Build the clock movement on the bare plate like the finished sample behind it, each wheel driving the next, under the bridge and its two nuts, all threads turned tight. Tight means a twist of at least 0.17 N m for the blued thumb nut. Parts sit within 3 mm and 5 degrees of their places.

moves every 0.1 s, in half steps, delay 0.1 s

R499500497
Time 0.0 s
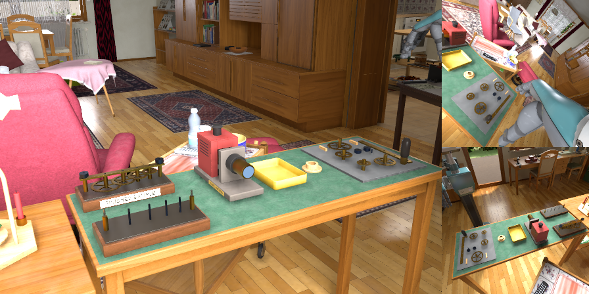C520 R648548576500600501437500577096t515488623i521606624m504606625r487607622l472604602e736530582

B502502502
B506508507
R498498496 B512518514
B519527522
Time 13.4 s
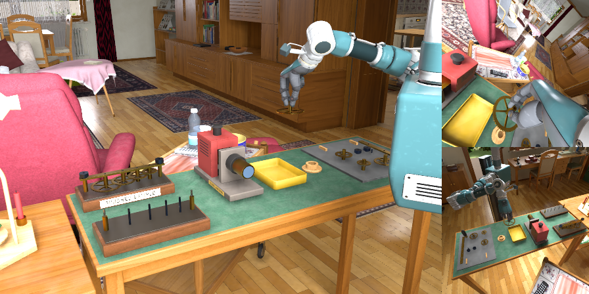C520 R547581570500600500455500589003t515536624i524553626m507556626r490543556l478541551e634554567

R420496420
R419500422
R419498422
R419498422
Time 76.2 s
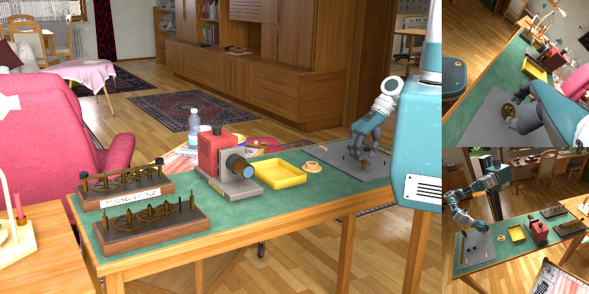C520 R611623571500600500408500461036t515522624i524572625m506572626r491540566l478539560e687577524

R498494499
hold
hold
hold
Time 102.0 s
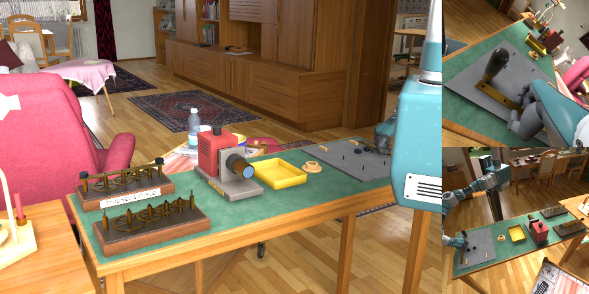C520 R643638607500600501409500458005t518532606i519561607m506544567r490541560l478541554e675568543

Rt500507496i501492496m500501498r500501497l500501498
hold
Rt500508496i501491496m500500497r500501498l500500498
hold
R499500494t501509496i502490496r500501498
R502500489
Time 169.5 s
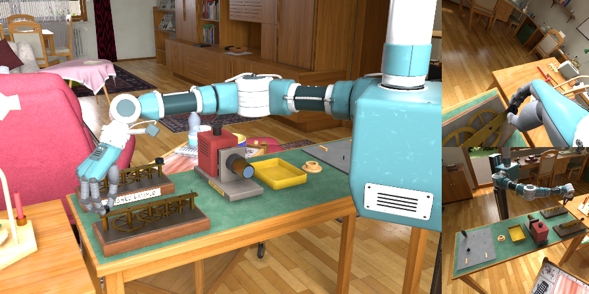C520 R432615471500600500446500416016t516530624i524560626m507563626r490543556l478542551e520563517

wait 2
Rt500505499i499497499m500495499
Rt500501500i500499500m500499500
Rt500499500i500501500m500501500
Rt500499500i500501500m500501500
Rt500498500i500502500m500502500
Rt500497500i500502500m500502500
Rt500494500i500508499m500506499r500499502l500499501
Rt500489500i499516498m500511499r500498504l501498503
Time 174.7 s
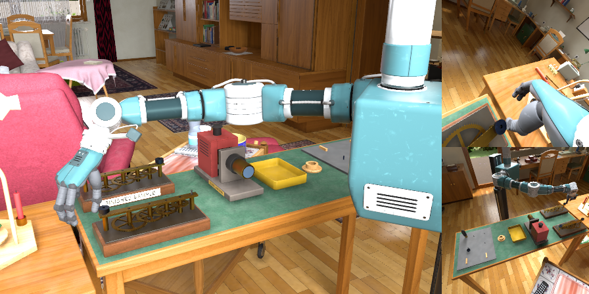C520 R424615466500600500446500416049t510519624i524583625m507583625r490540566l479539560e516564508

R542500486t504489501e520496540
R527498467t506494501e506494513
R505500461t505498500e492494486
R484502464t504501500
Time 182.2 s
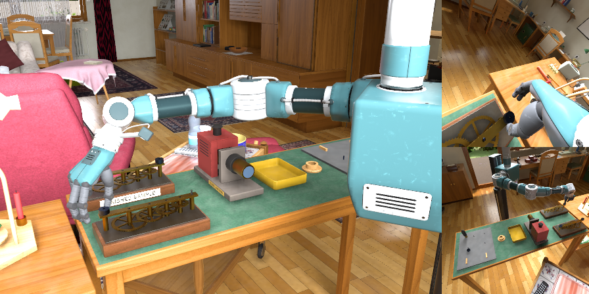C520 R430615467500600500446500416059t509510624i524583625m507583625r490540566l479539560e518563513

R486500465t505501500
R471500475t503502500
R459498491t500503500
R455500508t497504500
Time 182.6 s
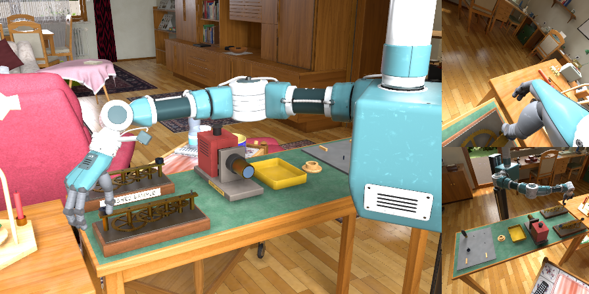C520 R427615460501600500446500416061t521507624i524583625m507583625r490540566l479539560e515564505

R468500532t492505500
R489500552t486505501
R520502555t488499500
R543498541e528494576
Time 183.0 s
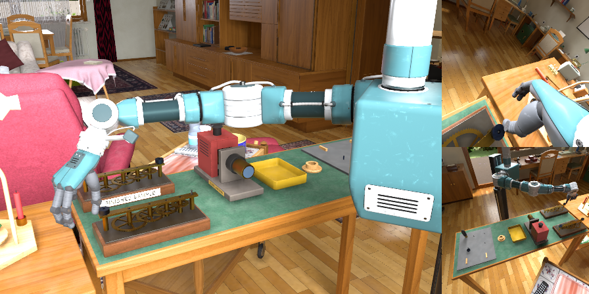C520 R422615464501600500446500416052t517516624i524583625m507583625r490540566l479539560e513564500

R540496520t499498500e525496558
Rt502498500e511500521
Rt503498500
Rt502499500
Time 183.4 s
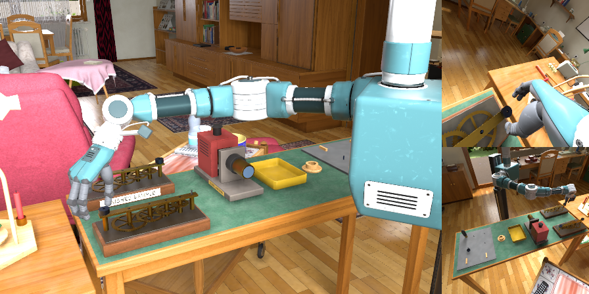C520 R428615471500600500446500416056t513512624i524583625m507583625r490540566l479539560e518564512

hold
hold
R506500499500496500500t500503500i500497500m500497500
R506500499500492500500t500505500i500495500m500495500
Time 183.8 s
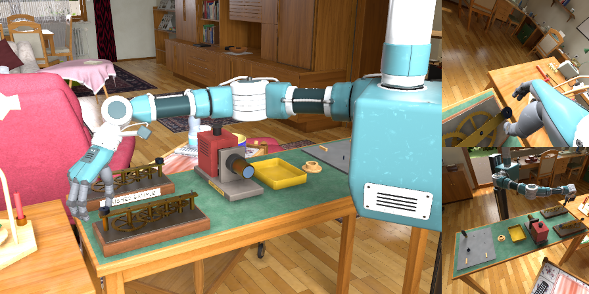C520 R428615470500600500446500416057t515511624i524583625m507583625r490540566l479539560e517564511

R507500500500486500500i500495500m500495500
R510498499500484500500t500504500i500495500m500495500
R512498500502484501500t500504500i500495500m500495500
R513498501502484501500t500504500i500495500m500495500
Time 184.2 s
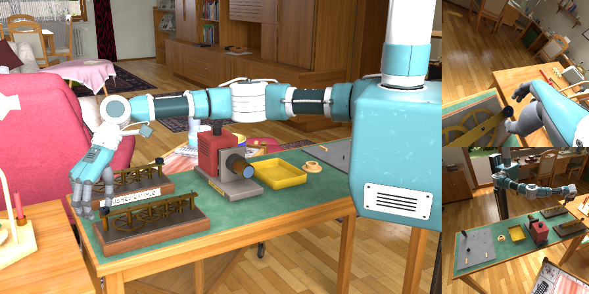C520 R429615471500600500454500411046t515516624i524577625m507577625r490540566l479539560e517564510

R511498502500484500500t500504500i500495500m500495500
R511500502500484500500t500504500i500495500m500495500
R512500500500484500500t500504500i500495500m500495500
R512500500500484500500t500505500i500495500m500495500
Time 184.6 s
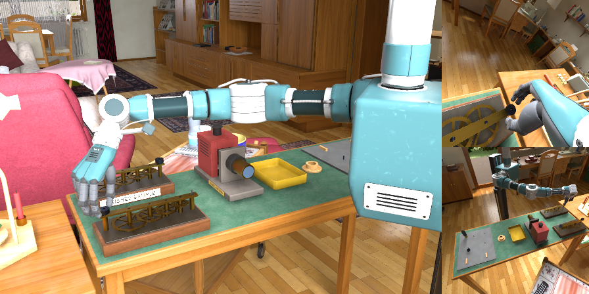C520 R431615471500600500466500406033t515521625i524569625m507570625r490540566l479539560e517565509

R510498499500486500500t500505500i500495500m500495500
R508500498500488500500t500505500i500495500m500495500
Rt500505500i500495500m500495500
Rt500505500i500495500m500499500
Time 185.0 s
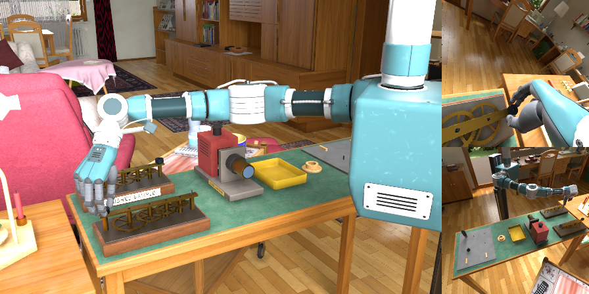C520 R432615472500600500474499404023t515526625i524564625m507565626r490540566l479539560e516565508

Rt500505500i500495500
Rt500501500i500495500
Rt500507498i499497499m500495498
Rt502520493i498491496m499488495r500501498l500500498
Rt503527490i498487495m499485494r500500497
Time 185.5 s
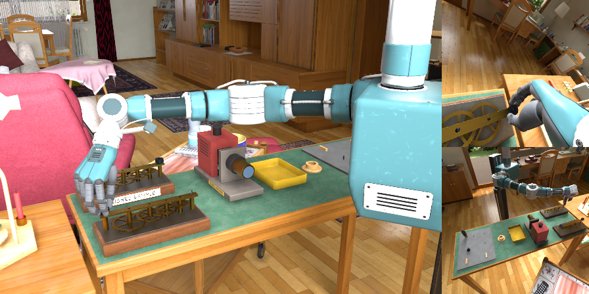C520 R432615472500600500474500404017t515530624i524560626m507564625r490540566l479539560e516565508

R503498499l501500497
Rr500500497
Ri497488495r500500497l501501497
Rt503526490m499485494r500500497
hold
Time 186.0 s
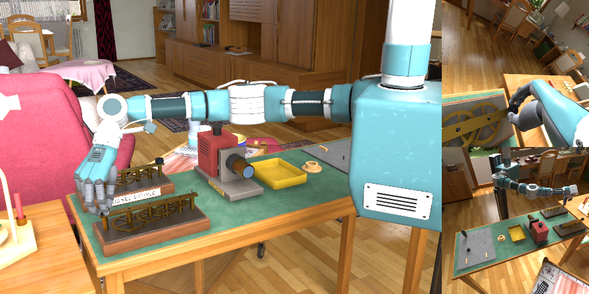C520 R432615472500600500474500404015t515531624i524559625m506564625r491540560l480540555e516565508

Rt503528489i497487495m499485493r500500497l500500498
Rt504528488m500484493l500500498
Rt504529488l500500498
R501498498503510499500t504530487i497486494r499501498l500501498
R501498498503530499500t504533485i497484493m499482491e515494533
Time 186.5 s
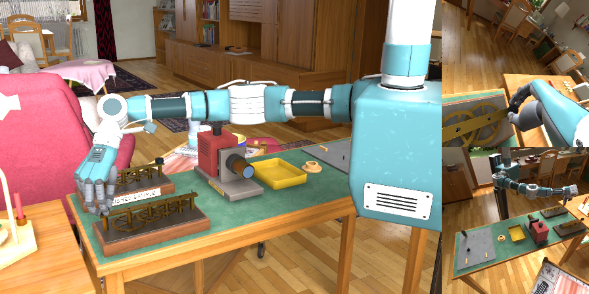C520 R432615472500600500473500404015t515532624i524559625m506564625r491540558l479540552e516565508

R503498499500546500500t505535484i497483493m499481491
R503498499499552502500r500502499l500501499
R501498498500552500500
R501498498500552500500t509534484e519472533
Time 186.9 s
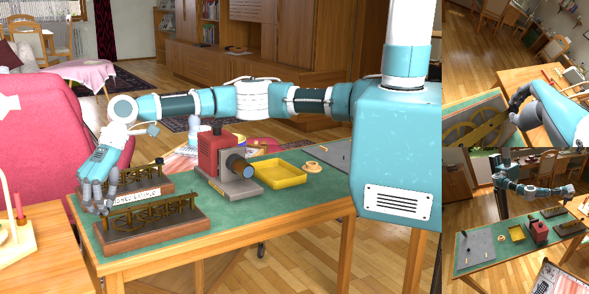C520 R432615472500600500450500414013t512532624i525558625m506564625r490541556l479541551e520564517

R501498498500554500500
R502498501500554500500t512534483m498480490r500501500
R502498501500552500500
R500498500500552500500
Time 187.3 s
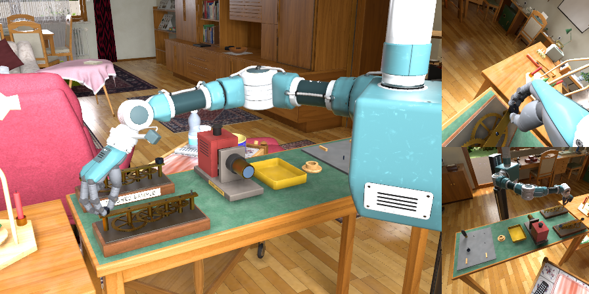C520 R432615471500600500422500437013t509533623i525557625m506564626r490542556l478542551e524558523

R500498500500554500500t513533485i495484493m501479490
R500498500500554500500e495450485
R501498503503546499500t514533484i495483492
R500498504503534499500t510534484i496482492m503476489
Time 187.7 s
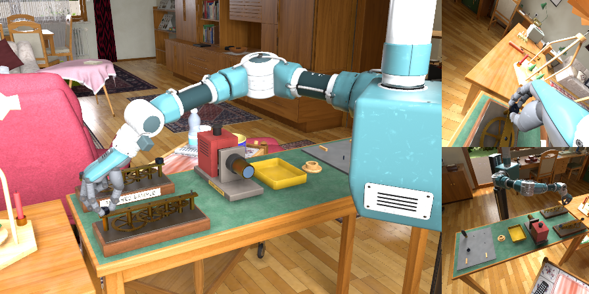C520 R432615470499600499404499472009t517535623i524555624m501564625r490543556l478541551e524547521

R500498507503524499500
R504500509501520498500t496522488i497489495m501479490
R508500505501518498500t493520489i495487494m494479490
R507500507503518499500
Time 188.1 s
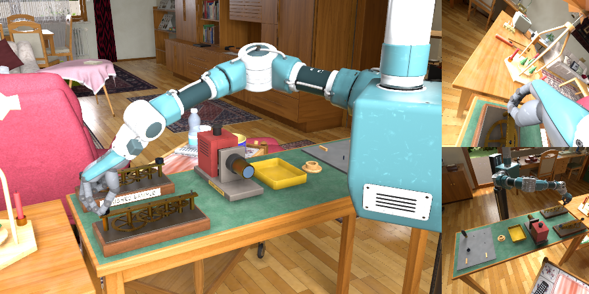C520 R431615470499600499401499488000t526548619i525554624m508563626r490543556l478542551e523545519

R507502511503526499500i496484493
R510504511502540497500
R509504508502542497500m506482491
R507504507504534498500t494518490e490490478
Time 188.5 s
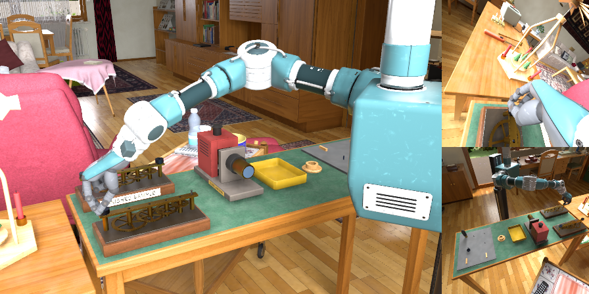C520 R431615471499600499400499504000t527551618i528554625m499559625r490543556l478542551e522543518

R508504505501524498500m503480490
R509506501501518498500m496478489
R512506500501518498500
R511506502502518497500
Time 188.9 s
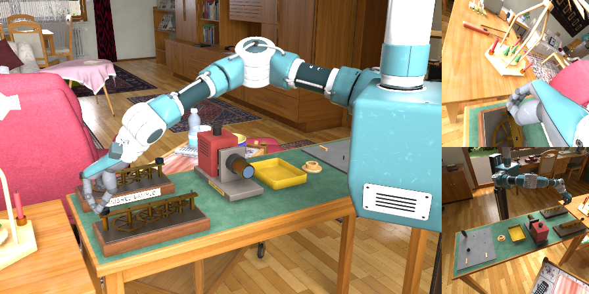C520 R431614472499600499403499523000t530550618i529554625m508562626r490543556l478541551e521541514

R510506504502526497500t492520489i491483492m501478489
R510506504502538497500i491482492
R510506504502542497500i494480491
R516506501500532496500t495515491i501476490e487498471
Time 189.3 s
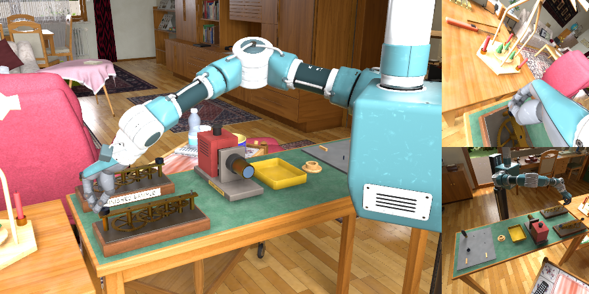C520 R430615472498600500410498544000t524555617i517559626m507558626r490543556l478541551e518541509

R517506499499522497500e489502479
R515506498502518497500
R517506496502518497500
R515506495500518496500
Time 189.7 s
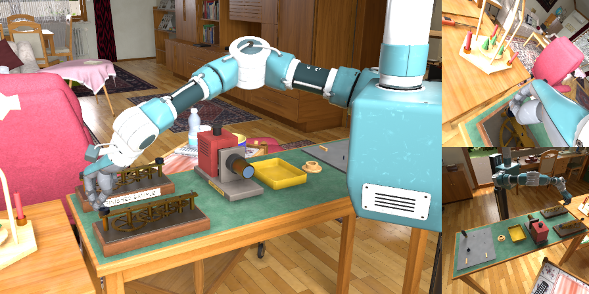C520 R431614472498600500418498557000t525554617i521559626m508558626r490543556l478541551e517541506

R515506495500524496500e488530485
R515506495500538496500e484550481
R515506495499548497500e478556470
R514506492499552497500e482560465
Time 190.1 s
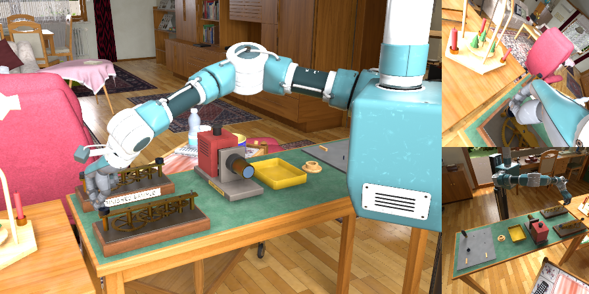C520 R431614473498600501428498570000t525554617i521559626m508558626r490543556l478541551e515545504

R508506486499550497500m498486492e479564454
R505506484499550497500i498476490e478558444
R504506486499552497500t495516491
R503506488499552497500m501495497
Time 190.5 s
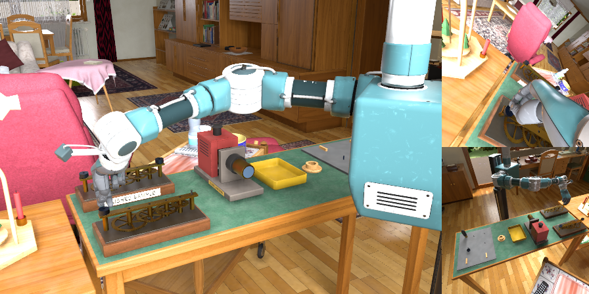C520 R432614473498600501462499593000t525554617i522560627m504545620r490543556l478542551e511556494

R503506488499552497500
R501506487498550499500i496475489
R501506487498540499500e495532429
R501508487498522499500
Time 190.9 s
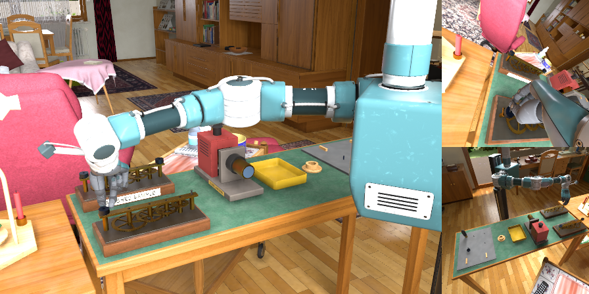C520 R432614473499600501493499600000t524554618i524559627m503547621r490543556l478541551e509559484

Rt496517489i493476490m503491495
hold
hold
R499500497500500500500i495475489
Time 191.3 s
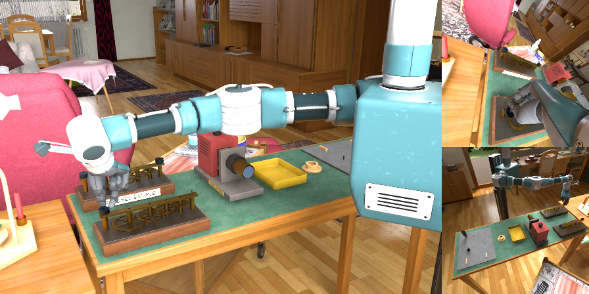C520 R432614473499600501503499600000t523554618i524559627m502548621r490543556l478541551e509561479

hold
R500500496
hold
R501500498500500500500
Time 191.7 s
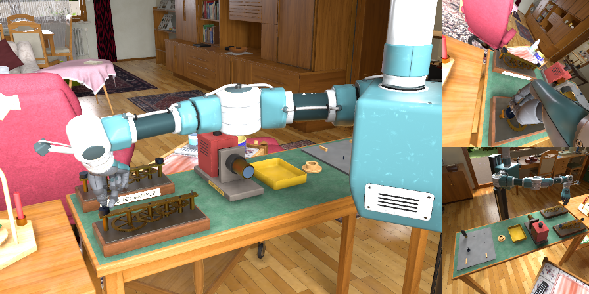C520 R432614474499600502504498600000t522554618i522560627m503547621r490543556l478541551e509561479

hold
Rt498515489i497476489
Ri497476490m502494496
Rt497515489i496477491
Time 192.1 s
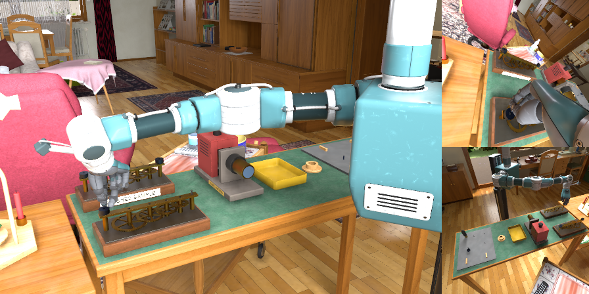C520 R432614474499600502504498600000t522554618i523559627m503546621r490543556l478542551e509561480

R502502489498494499500t496511491i495482493m502496497l500500501
R501506484497488498500t497491501i495499499m502507501r500498503l501498502
R502508478497482498500t499464509i498524504m502523504r500499505l501498505
R503508480497480498500t499459510i501528503m501523503r500498506l501498507
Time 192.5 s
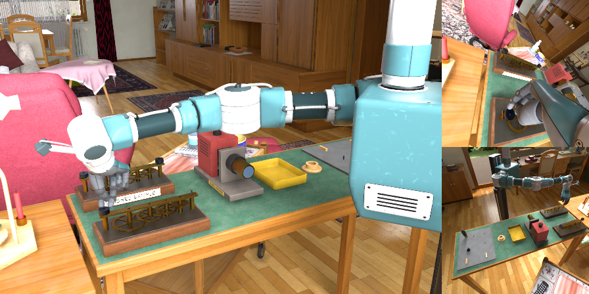C520 R432614474499600501499499600000t516559612i525552625m505550621r490542558l479540552e509561482

R505506489499480497500t499465508m501521503l500499506
R506510494499482497500t498473505i499511499m501513501
R505512492499484497500t498476505i499503499m501507501r500500502
Rt497474505i499500499l500500501
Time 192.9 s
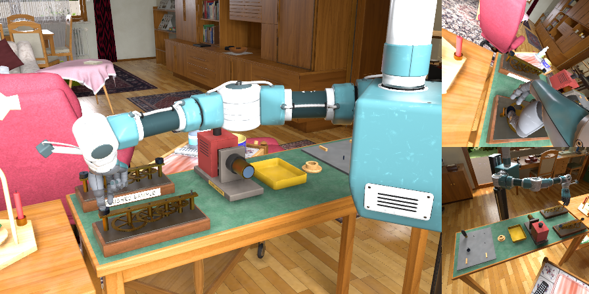C520 R432614473499600501488499599028t517532619i525577627m506573625r490541563l479539559e509561486

Rt497474505r500500502
Rt499496502r500500502
Rt500507501
Rt501510500i499499500
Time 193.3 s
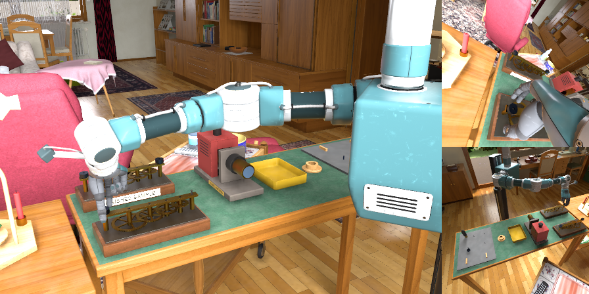C520 R432616472500600501484499599055t514507624i524577626m506577625r490540565l478539559e510562487

hold
R502498501t500503500i499499499
hold
Rt500501500
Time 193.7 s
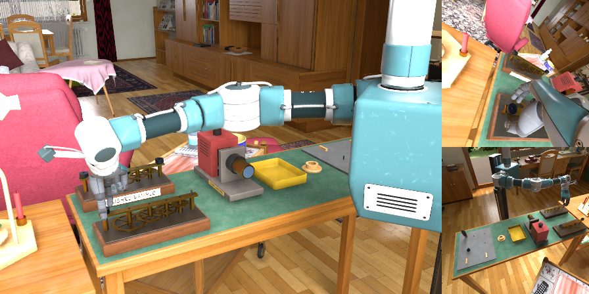C520 R432615472500600501484499599045t515517624i523576626m506577625r490541566l479539560e510562487

R502500501
hold
hold
R501498498500462500500t500498500i500501500m500501500
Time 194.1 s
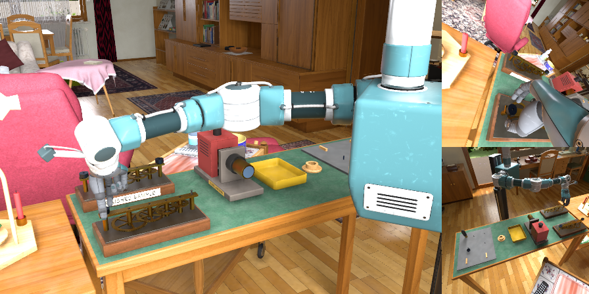C520 R432615472500600501484499599044t515517624i523576625m506577625r490541566l479539560e510562487

R503498499500424500500e520486593
R506498501500402500500t500499500
R506500499498400499500
R502498497497400501500
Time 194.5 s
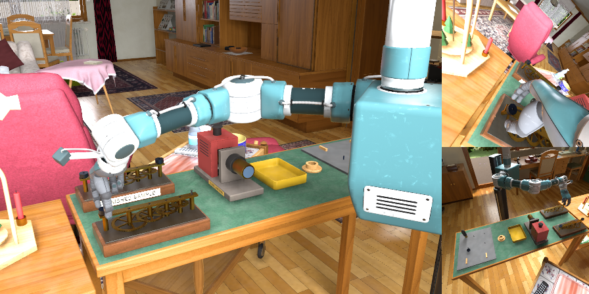C520 R432616472500600501446499584046t515516624i523577625m506577625r490541566l479539560e513560501

R502498497499400502500e540526584
R504498498499400502500
R503498499499402502500
R501498498499404502500e528514543
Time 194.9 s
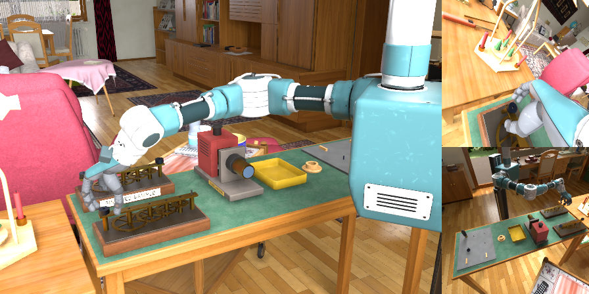C520 R432615472500600501402500522046t515516624i523577625m506578625r490541566l479539560e523563520

R499498497499408502500
R499498497499410502500
R501498498499412502500
R501498498499412502500
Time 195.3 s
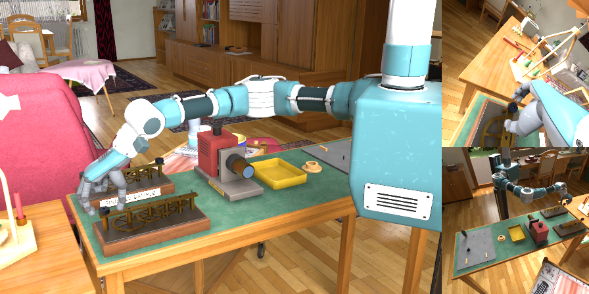C520 R432615472500600501409501459046t515516624i523577625m506578625r490541566l479539560e525567524

R499498497500412500500
R500498496499424502500
R500498496499454502500
hold
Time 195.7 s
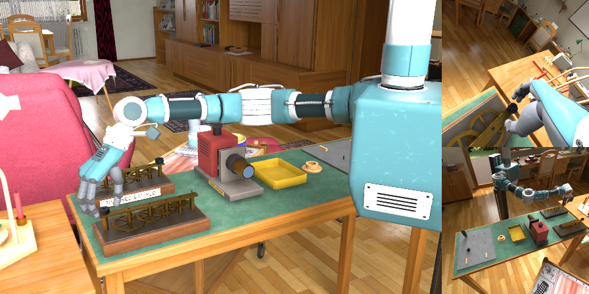C520 R432615472500600500440500420046t515516624i523577625m506578625r490541566l479539560e522571518

hold
hold
hold
hold
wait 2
